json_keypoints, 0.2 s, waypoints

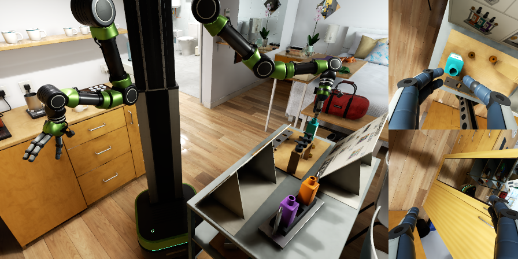R 302 -481 198, 45 -45 -77, 74 -29 61, 126, tips 0 -75 146, 12 74 147, -12 74 147. L 268 789 187, -4 3 -100, 73 -68 -5, 36, tips 0 27 146, 12 -26 147, -12 -26 147. Base. Camera 1115 -113 744, -82 23 -53, 27 96 0
{"right": {"points": [247.4, -426.9, 290.3, 247.9, -459.7, 153.7, 355.7, -502.5, 242.5], "thumb": [0.0, -74.9, 145.6], "index": [11.5, 73.7, 146.7], "middle": [-11.5, 73.7, 146.7]}, "left": {"points": [272.4, 785.0, 307.3, 288.2, 769.8, 186.1, 247.8, 807.8, 188.8], "thumb": [0.0, 26.9, 145.6], "index": [11.5, -25.8, 146.8], "middle": [-11.5, -25.6, 146.6]}, "base": [0.0, 0.0, 0.000]}

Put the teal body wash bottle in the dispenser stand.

{"right": {"points": [247.3, -427.6, 289.9, 247.9, -460.3, 153.3, 355.7, -503.2, 242.1], "index": [11.5, 73.6, 146.8], "middle": [-11.5, 73.6, 146.8]}, "left": {"points": [271.7, 784.0, 287.3, 287.8, 770.5, 166.1, 248.2, 807.1, 168.8], "thumb": [0.0, 24.4, 145.7], "index": [11.5, -23.4, 146.9], "middle": [-11.5, -23.8, 146.7]}, "base": [0.0, 0.2, 0.000]}
